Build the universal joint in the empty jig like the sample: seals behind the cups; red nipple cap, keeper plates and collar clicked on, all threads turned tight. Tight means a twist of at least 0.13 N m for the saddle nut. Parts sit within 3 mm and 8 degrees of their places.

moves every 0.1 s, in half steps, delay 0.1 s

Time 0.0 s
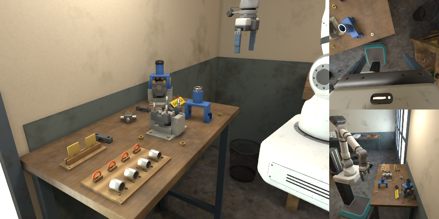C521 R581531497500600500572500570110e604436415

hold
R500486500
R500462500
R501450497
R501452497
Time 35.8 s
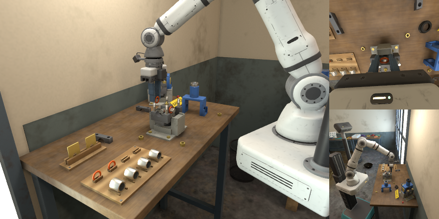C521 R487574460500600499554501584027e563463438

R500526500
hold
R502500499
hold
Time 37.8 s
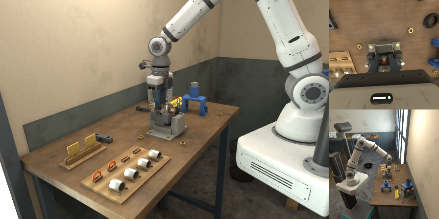C521 R492579457498600500554501584027e564462436

hold
hold
R507502496
R502500499
hold
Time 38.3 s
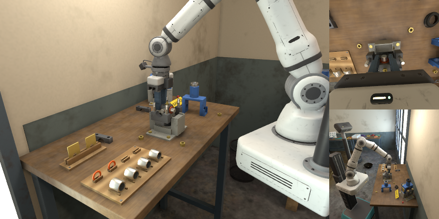C521 R493579457498600500554501584027e564462436

R502498499501500497512
hold
hold
hold
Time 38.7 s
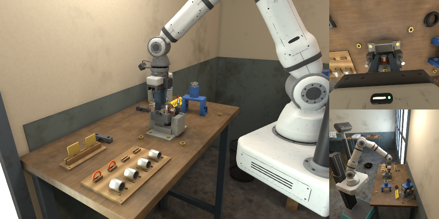C521 R493579457500600500554500584027e563463436

hold
hold
hold
R500500500
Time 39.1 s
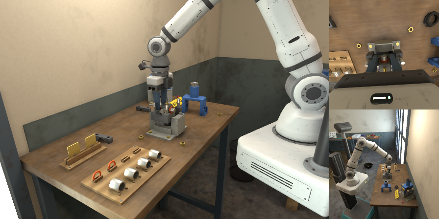C521 R493579457500600500554500584039e563463436

hold
hold
hold
R498480501
R500460500500500500540
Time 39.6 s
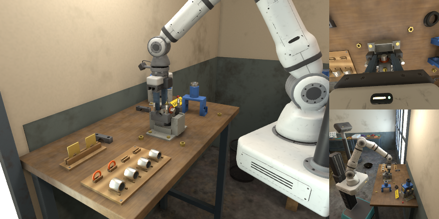C521 R493577457500600500554500584039e564462436

R510450494
R523454487
R528468484
R525484483
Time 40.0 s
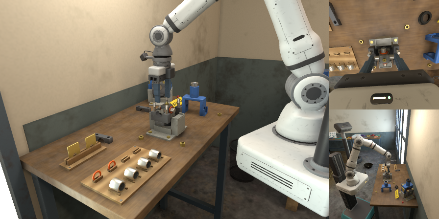C521 R496568455500600500554500584069e572458434

R516494488
hold
hold
hold
hold
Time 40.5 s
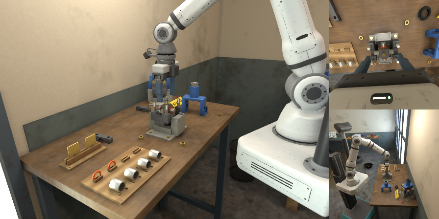C521 R498568453500600500554500584079e574457433

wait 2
R500518500
R502536499
R499546498
R499542498
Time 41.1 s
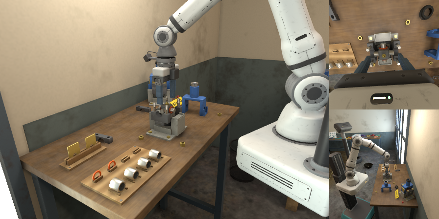C521 R499571453500600500554500584079e572458433

R500536500
R500528500
R500516500
hold
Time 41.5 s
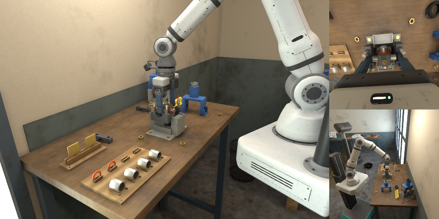C521 R498580453500600500554500584079e567461435

hold
R500498500498500501460
R500498500498500501460
R500498500500500500460
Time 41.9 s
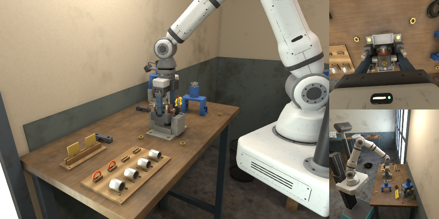C521 R498580453500600499554501584075e567461435

R500500500500500500460
R500500500500500500490
R500500500500500500490
R500500500500500500490
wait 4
R500472500
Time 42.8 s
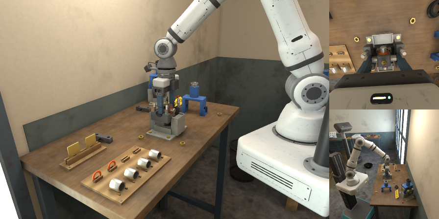C521 R498580453500600499554501584069e567461435

R500444500
R502424499
R502422499500496500500
R500438500500470500500
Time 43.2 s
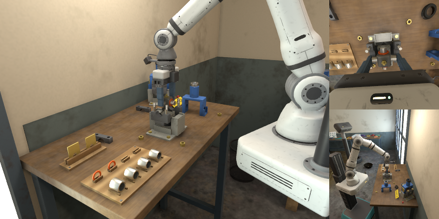C521 R498568453500600499554501584069e574457433

R500462500502440499500
R500486500500416500500
R500502500500404500500
R501510502500398500500
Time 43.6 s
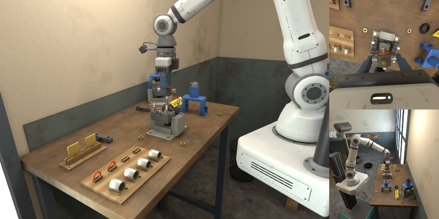C521 R498562453500600499517501599069e576456432

R500512500500398500500
R500514500500400500500
R500512500500406500500
R500508500500426500500
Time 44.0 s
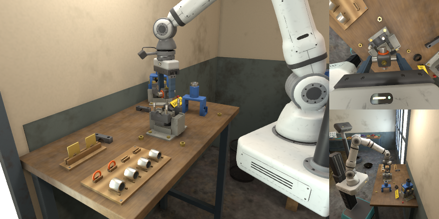C521 R498565453500600499437501578069e574457433

R500504500501450502500
R500500500501474502500
hold
hold
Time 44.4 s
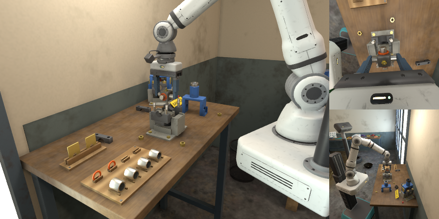C521 R498566453500600500416500554069e574457433

R503498501500500500500
hold
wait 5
R500500500
R499504498
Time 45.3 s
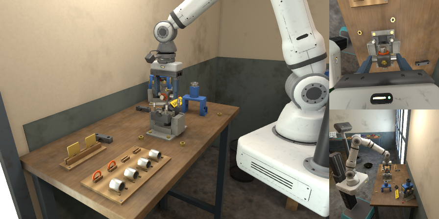C521 R498567453500600500416500554069e574457433

R499506498
R500508500
R500508500
R500508500
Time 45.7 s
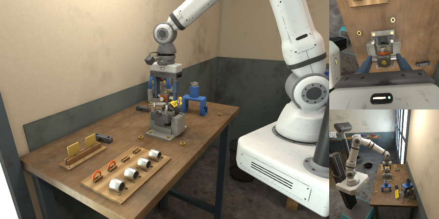C521 R498569453500600500416500554069e573458433

R502508499
R502508499499500498500
R500508500
R498508501
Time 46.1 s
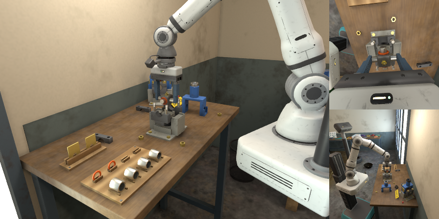C521 R498571453501600499416501554069e571458433

R500508500
R502508499
R502508499
R500508500
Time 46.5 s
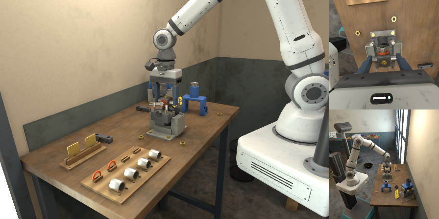C521 R498573453501600499416501554069e570459434

R500508500
R500508500
R500506500
R500506500
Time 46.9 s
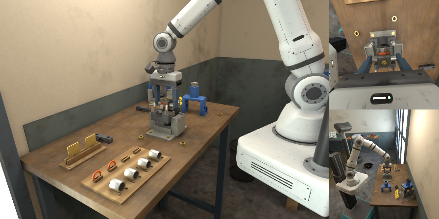C521 R498576453501600499416501554069e569460434

R502508499
R502508499
R501508497
R499508498
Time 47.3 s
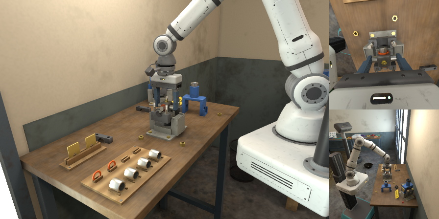C521 R498578453501600499416501554069e568460434

R500508500
R501508502
R500496500
hold
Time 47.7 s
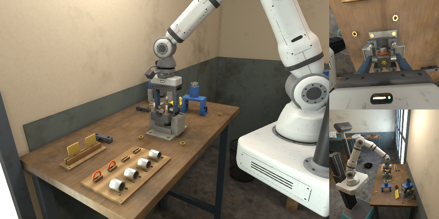C521 R498580453501600499416501554070e567461435

hold
hold
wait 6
R500494500
R500492500
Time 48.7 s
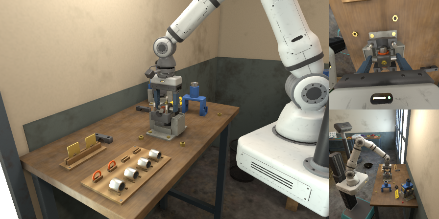C521 R498579453501600499416501554069e567461435

R503494501
hold
hold
R500500500
R500502500
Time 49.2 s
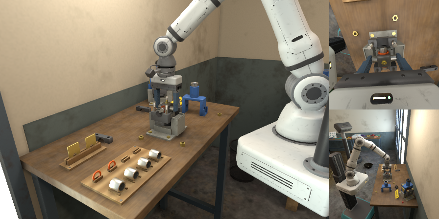C521 R499579453501600499416501554069e568460435

R500504500
R500506500
R502506499
hold
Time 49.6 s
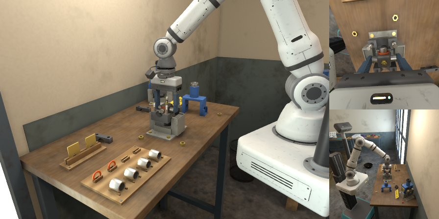C521 R498580453501600499416501554070e567461435

R500498500
hold
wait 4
R502500499500500500512
hold
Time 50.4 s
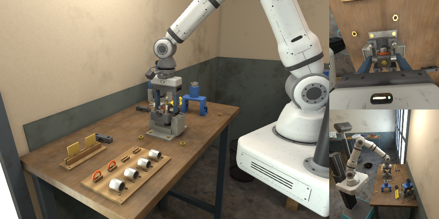C521 R498580453501600499416501554069e567461435

hold
hold
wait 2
R500476500
R500452500
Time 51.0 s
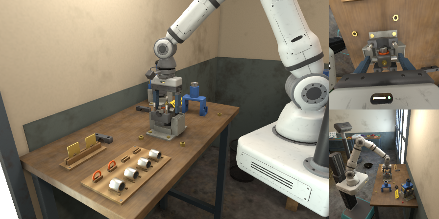C521 R499580453501600499416501554081e567461435

R500436500
R497436495500502500460
R482452469500520500500
R465474439498540501500
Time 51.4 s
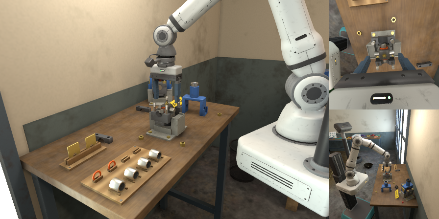C521 R498568453500600499416501555080e573458433

R449496416498556501500
R442510407498564501500
R442516402498566504500
R442518402499566505500
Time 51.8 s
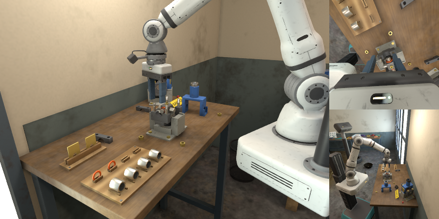C521 R487566434499600499448501585041e566460426

R442518402499566505500
R439518401499566503500
R442516402499566503500
R442516402500568504500
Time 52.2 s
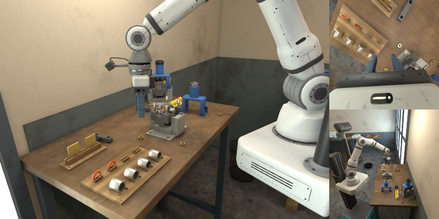C521 R474570412496600500494500600041e556466418

R443516404500568504500
R445520407500564504500
R454538425499552503500
R467552447499538503500
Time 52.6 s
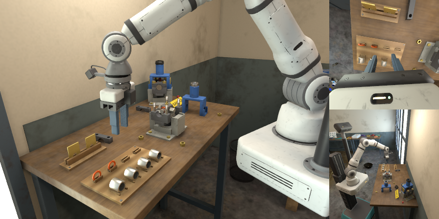C521 R463574394495600503537499593041e548473410

R482554473499520503500
R495546491
R501526502
hold
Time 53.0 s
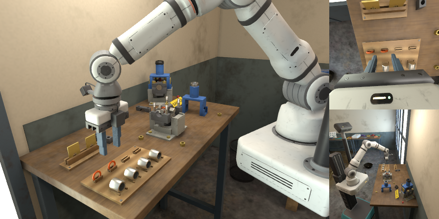C521 R459585387494600504553500585041e540480405

hold
hold
R500500500
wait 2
R503518498500502500500
